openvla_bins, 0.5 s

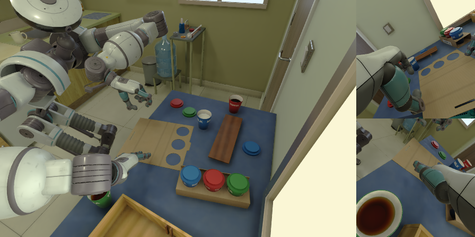R -162 226 647, 10 78 61, 27 -61 74, 29, tips 73 128 92, 37 174 124, 6 181 135. L -160 -49 839, 41 73 55, -88 17 44, 29, tips 24 -24 133, 25 -92 135, 8 -54 93. Camera 631, -3 -74 -67

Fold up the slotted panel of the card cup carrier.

127 163 157 127 123 125 46 128 128 128 128 128 128 128 130 126 92 200 133 126 139 124 62 128 128 128 128 128 128 128 128 128
